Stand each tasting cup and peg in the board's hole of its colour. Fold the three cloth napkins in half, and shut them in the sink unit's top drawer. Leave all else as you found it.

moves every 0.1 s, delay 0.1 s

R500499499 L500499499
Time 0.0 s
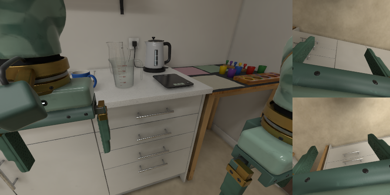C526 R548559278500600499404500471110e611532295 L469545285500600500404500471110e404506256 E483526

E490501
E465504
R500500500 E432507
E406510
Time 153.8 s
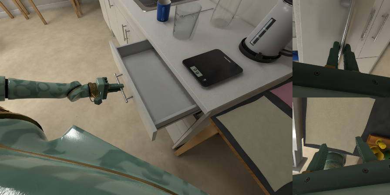C558 R612564276500600500578500438061e616483207 L470629347584537539466593484012e381559293 E525558

L493498497
L493498497
L493498497
L493498497
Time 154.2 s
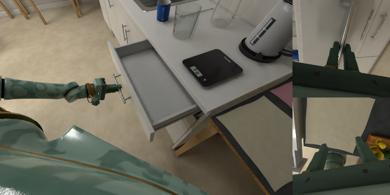C558 R612564276500600500578500438061e616483207 L468629346584537539466593484012e380557293 E525558

L493498497
L494498497
L494498497
L493498497
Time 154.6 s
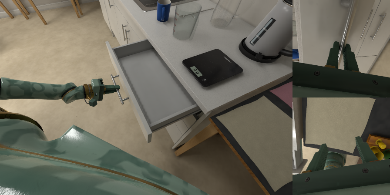C558 R612564276500600500578500438061e616483207 L466629345584537539466593484012e380555292 E525558

L493498497
L493498497
L493498497
L493498497
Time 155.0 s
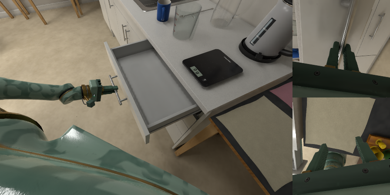C558 R612564276500600500578500438061e616483207 L463629343584537539466593484012e379554292 E525558

L494498497
L494498497
L493498497
L493498497
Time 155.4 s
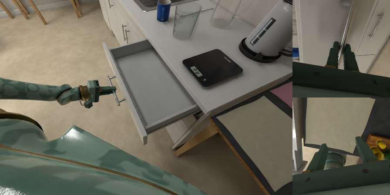C558 R612564276500600500578500438061e616483207 L461629342584537539466593484012e378552292 E525558

L493498497
L493499497
L493499497
L493499497
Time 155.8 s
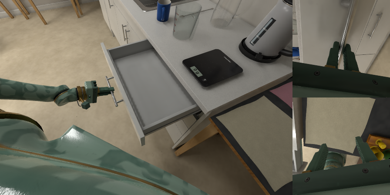C558 R612564276500600500578500438061e616483207 L458629341584537539466593484012e378551291 E525558

L493499497
L493499497
L493499497
L493499497
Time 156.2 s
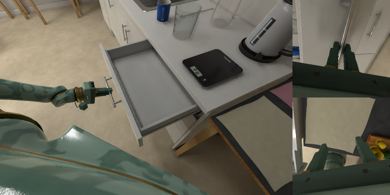C558 R612564276500600500578500438061e616483207 L457629340584537539467593484012e377549291 E525558

L493499497
L493499497
L493499497
L493499497
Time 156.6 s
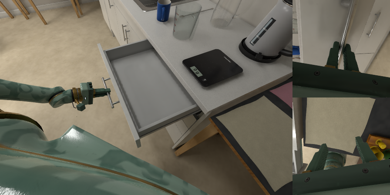C558 R612564276500600500578500438061e616483207 L454629339584537539467593484012e377548291 E525558

L492499497
L492499497
L493499497
L493499497
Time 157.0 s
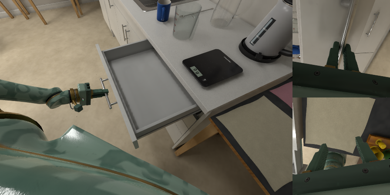C558 R612564276500600500578500438061e616483207 L452629338584537539467593484012e377547291 E525558

L493499497
L493499497
L493499497
L492499497
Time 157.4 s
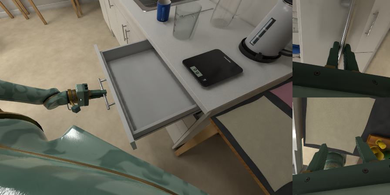C558 R612564276500600500578500438061e616483207 L450629337584537539467593484012e376545291 E525558

L492499497
L493499497
L493499497
L493499497
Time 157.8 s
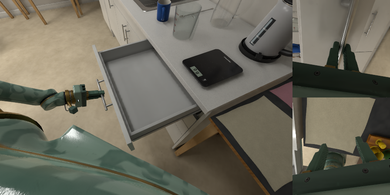C558 R612564276500600500578500438061e616483207 L447629336584537539467593484012e376544291 E525558

L493499497
L493499497
L492499497
L492499497
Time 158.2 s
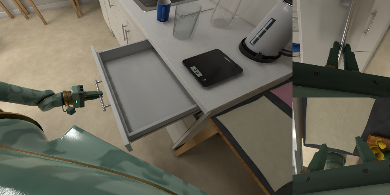C558 R612564276500600500578500438061e616483207 L445629335584537539467593484012e376543291 E525558

L493499497
L493499498
L493499497
L492499497
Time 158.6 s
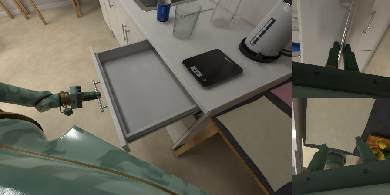C558 R612564276500600500578500438061e616483207 L443629334584537539467593484012e376542291 E525558

L492499497
L492499497
L493499497
L493499498
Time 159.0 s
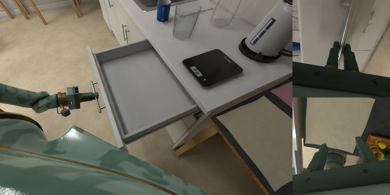C558 R612564276500600500578500438061e616483207 L441629333584537539467593484012e376541291 E525558

L495499498
L496499499
hold
hold
L500499500500500500500
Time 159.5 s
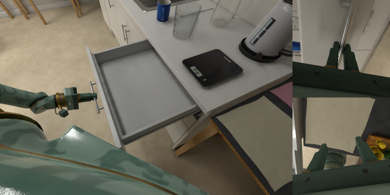C558 R612564276500600500578500438061e616483207 L439629333584537539467593484012e376541291 E525558

hold
hold
hold
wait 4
L500499500500500500533
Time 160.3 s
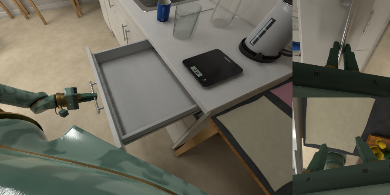C558 R612564276500600500578500438061e616483207 L439629333584537539466593484012e376540291 E525558

hold
L500500499
hold
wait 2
L493497497501500500500
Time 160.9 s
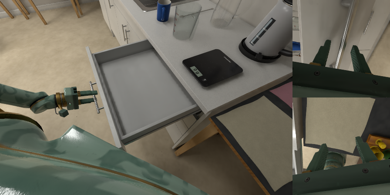C558 R612564276500600500578500438061e616483207 L439629333584537539466593484045e376540291 E525558

L485493494501500500504
L479489490
L476484488
L480476491500501501500
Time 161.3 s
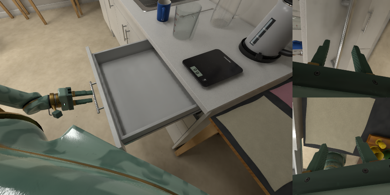C558 R612564276500600500578500438061e616483207 L434626330584537539466593484049e376536292 E525558

L488470494499501503503
L496467497499500503500
L500466499499500502500
L501465500499501503500
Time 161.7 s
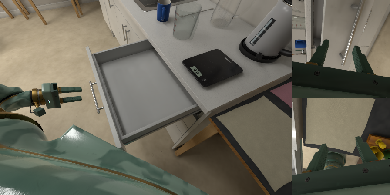C558 R612564276500600500578500438061e616483207 L428614327583541538463591483052e379520295 E525558

L502465500499501503503
L502468500499500502500
L501471500499500502500
L501477500
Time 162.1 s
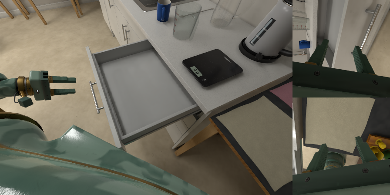C558 R612564276500600500578500438061e616483207 L428599327581545537459589482055e385502295 E525558

L501485500500500501500
L500493500
hold
hold
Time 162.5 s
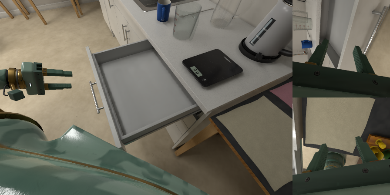C558 R612564276500600500578500438061e616483207 L428592328580547537457588481055e389494294 E525558

L504495501500501499500
L509489503
L514482506500500499500
L518477508501500498500
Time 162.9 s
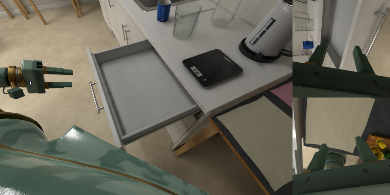C558 R612564276500600500578500438061e616483207 L430590328581547537457588481055e390493293 E525558

L520475508501500498500
L520475508500500498500
L519477508500500497500
L517479507
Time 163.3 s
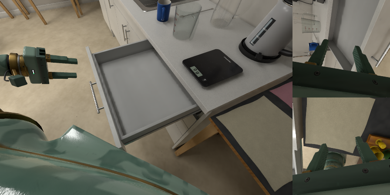C558 R612564276500600500578500438061e616483207 L439579332582545537459590482055e394485291 E525558

L513484505501500498500
L508489503
L503494502
hold
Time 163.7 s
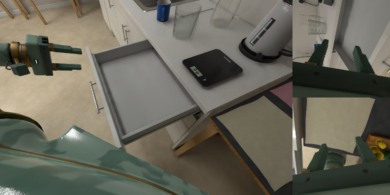C558 R612564276500600500578500438061e616483207 L445572335583542537462591482055e397481288 E525558

hold
hold
L500500501500499500500
L499501504498496499500
L497502508496493497500
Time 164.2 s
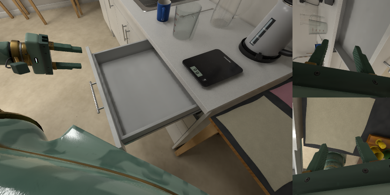C558 R612564276500600500578500438061e616483207 L445572335583542538462591482055e397481288 E525558

L496503513493489495500e488509495
L495504517490485493500e482513491
L494505519488483490500e479517491
L494507522485480488500e478521491
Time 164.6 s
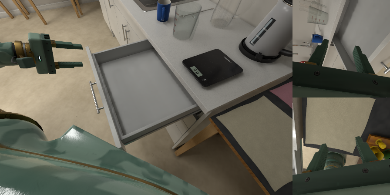C558 R612564276500600500578500438061e616483207 L443573341579540547473590467055e392485286 E525558

L496509523481478486500e477526491
L500511523478477482500e476531492
L505513522475477479500e477537495
L512514520471478477500e479541498
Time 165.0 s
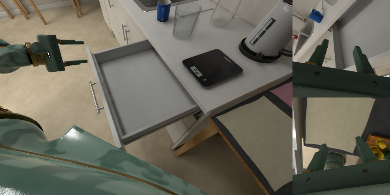C558 R612564276500600500578500438061e616483207 L442577351571538560508579439055e382496283 E525558

L521514517466480474500e483544502
L532512512463483472500e488547507
L544508507460486471500e494549514
L556502499457491472500e501547521
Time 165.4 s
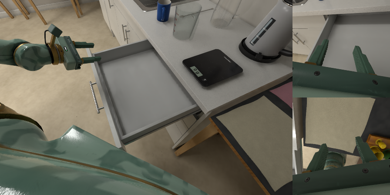C558 R612563276500600500578500438061e616483207 L452583359568542560552529420055e374516284 E525558

Re501501500 L564496490454495474500e509545527
L570490480451499478500e516541533
L573482470450504483500e525534539
L571474460450508489500e531527541
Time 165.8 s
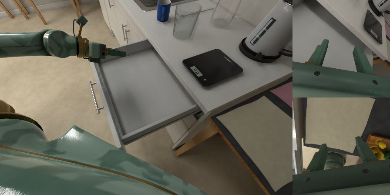C558 R612563276500600500578500438061e616484207 L480582355582547533556450433055e378536296 E525558

L564470453452511498500e538518543
L549484459457507508500e542510541
L535501471464500518500
L527510479469495525500
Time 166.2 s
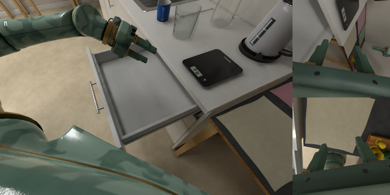C558 R612564276500600500578500438061e616484207 L507572337585551488548415480055e394545314 E525558

L522510484474491528500
L518507487480487530500
L514505490485484531500
L511502493489481531500
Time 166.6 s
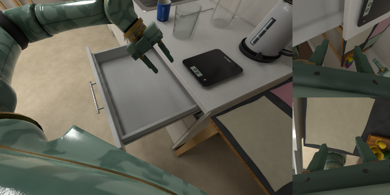C558 R612563276501600500578500438061e616483207 L518576329562573471579442520055e413542328 E525558

L508499496494479529500
L506497499498478527500
L504495501501477524500
L502493502504477521500e530478502
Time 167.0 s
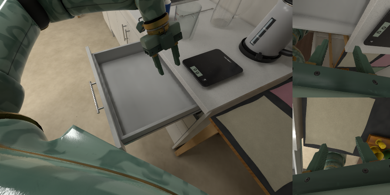C558 R612563276500600500578500438061e616484207 L522577328532592477584483551055e432531334 E525558

L501492503506479518500e527480500
L501492503506481515500e525483499
L501492503506483512500
L501492502506486509500
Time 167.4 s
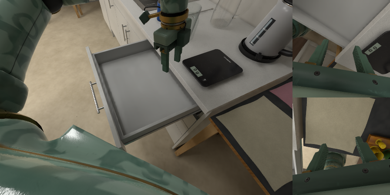C558 R612564276500600500578500438061e616484207 L523574329510599491565500576055e444522334 E525558

L500494501505489506500
L500496501504492504500
L500497501
hold
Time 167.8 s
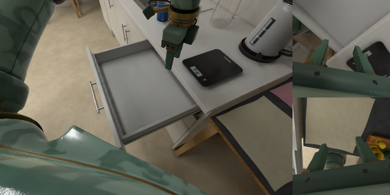C558 R612564276500600500578500438061e616484207 L523571330500600500549500587055e450517333 E525558

L499500499500500500500
hold
hold
hold
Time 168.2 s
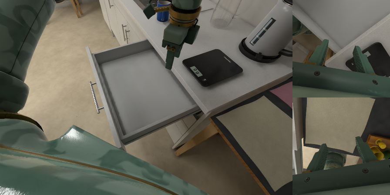C558 R612564276500600500578500438061e616484207 L523571330500600500549500587055e450517333 E525558

R501499498
R503498495501501501500
R505498492501502503500
R506498488501503504500
R507498485502503505500
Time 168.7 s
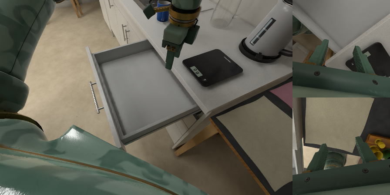C558 R613563274498600501577502437061e617485204 L523571330500600500549500587055e450517333 E525558

R507499482503503507500
R506501480503503509500e510522470
R502503480503502511500e511528470
R497506482504500513500e511534471
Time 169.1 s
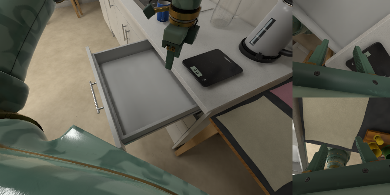C558 R616563267488599506573513433061e621492192 L523571330500600500549500587055e450517333 E525558

R492509484505498514500e511540473
R486511488506496516500e511545478
R478511493507493518500e511551485
R473511499508489518500e511556494
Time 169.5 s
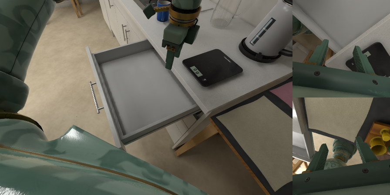C558 R613566260466593513569535437061e625509180 L523571330500600500549500587055e450517333 E525558

R473512507509486516500e510556502
R478514515511485511500
R481515522513485506500e507545521
R479513528513483504500e506535528
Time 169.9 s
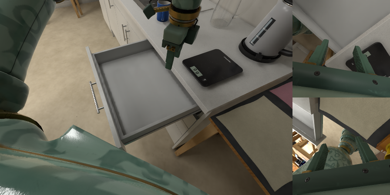C558 R603571262442580517569559458061e630535181 L523571330500600500549500587055e450517333 E525558

R474509532513480502500e505532538
R469507534513478499500e504525545
R465504534513477497500e503515548
R464500534512476495500e500508554
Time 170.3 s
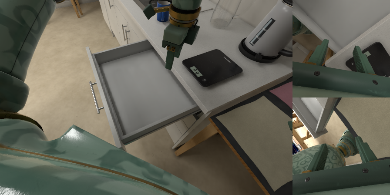C558 R592576276435574513574567492061e632549198 L523571330500600500549500587055e450517333 E525558

R464497532512475492500e498499555
R465496528511475490500e495490554
R467496524510475487500e492483552
R471495522510476486500e490477548
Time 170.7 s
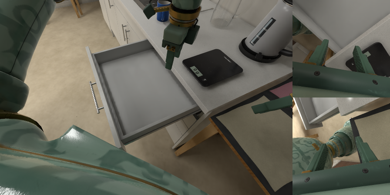C558 R576576290440580502576557533061e631549222 L523571330500600500549500587055e450517333 E525558

R475495519509478485500e488472543
R481495516507480484500e486469538
R485494514507481483500e484468534
R489494513506483483500e483469529
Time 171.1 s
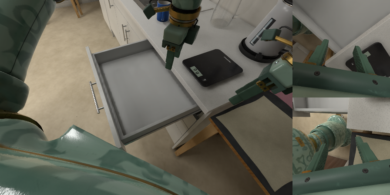C558 R565575298460592495568534565061e625537242 L523571330500600500549500587055e450517333 E525558

R494495511505485484500e483471524
R498495510504488485500e485471517
R500495509504490487500e486474513
R502495508504492489500e489481509
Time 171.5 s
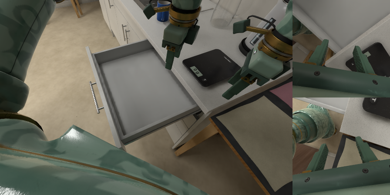C558 R562573304485599495557512581061e618523253 L523571330500600500549500587055e450517333 E525558

R504496507503495491500e492486506
R504497506502497494500e494490504
R502498503501498497500e498493500
R501498500
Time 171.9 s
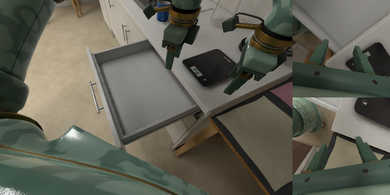C558 R563571307499600499550501587061e614517256 L523571330500600500549500587055e450517333 E525558

hold
R500500500
hold
hold
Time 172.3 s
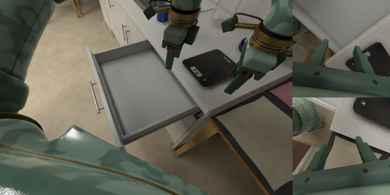C558 R563571308500600500549501587061e613516256 L523572330500600500549500587055e450517333 E525558

B501500493
B504500481
B507499469
B509498457
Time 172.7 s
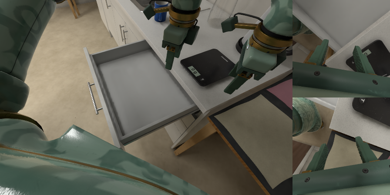C558 R564571308500600500549500587061e614516257 L523571330500600500549500587055e451517333 E525558

B510498447
B512498439
L500499499 B514498432
B515498428
